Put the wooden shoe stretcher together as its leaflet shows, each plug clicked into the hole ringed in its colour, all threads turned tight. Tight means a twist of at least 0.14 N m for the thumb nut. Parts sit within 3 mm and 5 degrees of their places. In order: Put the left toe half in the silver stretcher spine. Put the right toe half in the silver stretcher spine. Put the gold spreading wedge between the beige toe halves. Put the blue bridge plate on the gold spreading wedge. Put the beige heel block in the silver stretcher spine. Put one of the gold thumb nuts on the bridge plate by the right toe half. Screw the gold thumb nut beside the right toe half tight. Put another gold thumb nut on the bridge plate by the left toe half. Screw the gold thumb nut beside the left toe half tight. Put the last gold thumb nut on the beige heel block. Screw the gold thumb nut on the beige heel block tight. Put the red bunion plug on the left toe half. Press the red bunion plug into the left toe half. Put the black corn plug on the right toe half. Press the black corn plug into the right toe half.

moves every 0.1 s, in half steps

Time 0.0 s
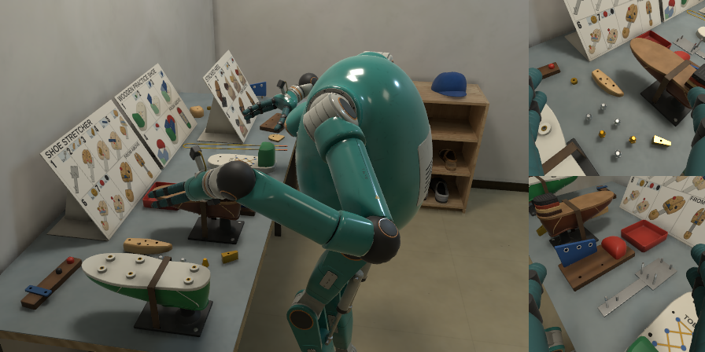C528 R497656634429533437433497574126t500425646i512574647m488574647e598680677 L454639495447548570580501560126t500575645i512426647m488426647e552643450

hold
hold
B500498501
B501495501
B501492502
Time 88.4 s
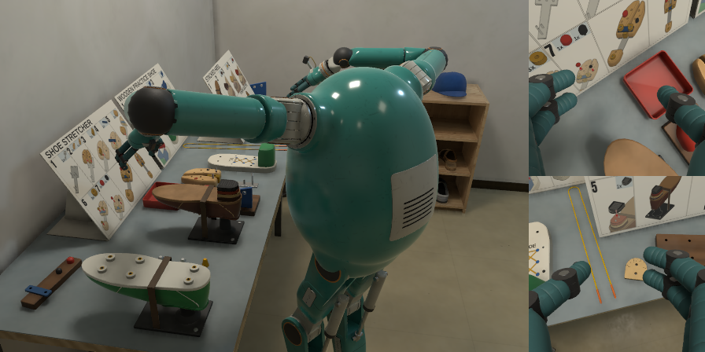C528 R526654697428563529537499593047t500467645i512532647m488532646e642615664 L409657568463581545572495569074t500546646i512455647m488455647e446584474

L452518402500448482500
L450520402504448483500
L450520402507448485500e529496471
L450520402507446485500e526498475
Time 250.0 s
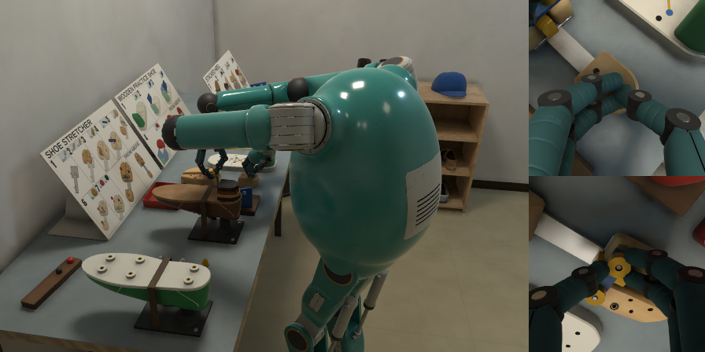C528 R455695620499600500406499467012t500485645i512515646m488513646e528633639 L491692616472582551588500548000t500506645i512497646m488497646e444629550

R498500500500612498500
R498500500502610500500
R498500500502610500500
R498500502500610500500
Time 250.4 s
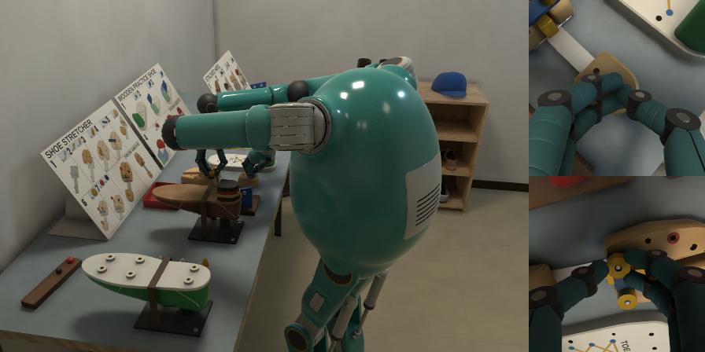C528 R455695620499600501411499546012t500484646i512514646m488513646e528635638 L491692616473582551588500548000t500506645i512497646m488497646e444629550

R498500502500612500500
R496500502500612500500m500495498e499506490
R496500502500610498500
R496500502500610498500
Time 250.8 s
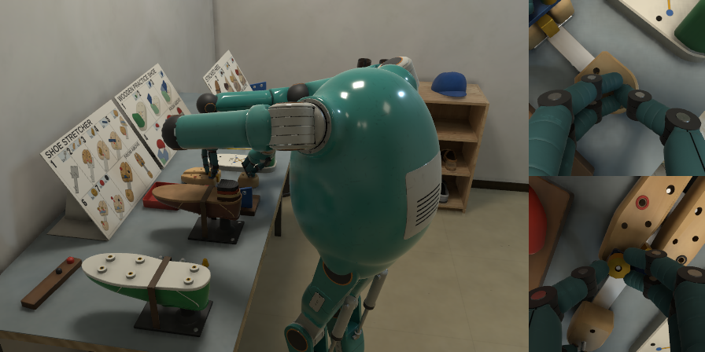C528 R455695620500600501473499596012t500484646i512514646m488514647e528637636 L491692616472582551588500548000t500506645i512497646m488497646e444628550

R498500500500610500500
R498500500502610500500
R498500500500610498500
R498500502500610498500e499508492
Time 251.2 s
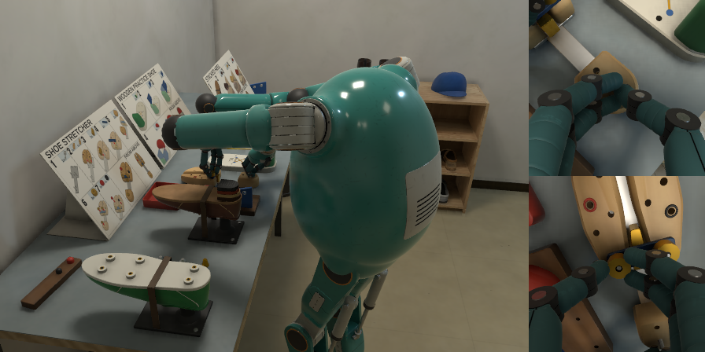C528 R455695620500600501543499590012t500485645i512514646m488514647e528640633 L491692616472582551588500548000t500506645i512497646m488497646e444628550

R498500502500604500500
R498500502500566500500
R500500500500524500500
Rt500508497i500495498m500495498
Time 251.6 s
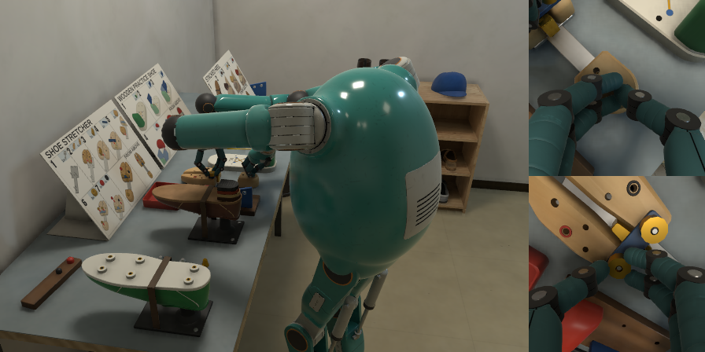C528 R454695620500600500587500550012t500485645i512514646m488514647e528641632 L491692616472582551588500548000t500506645i512497646m488497646e444629550

Rt500507497i500496498m500496498
Rt500505498i500497499m500497499
Rt500502500i500499500m500499500
Rt500499500i500501500m500501500
Rt500498500i500502500m500502500
Rt500497500i500503500m500503500
Rt500496500i500504500m500504500
Rt500496500i500504500m500505500
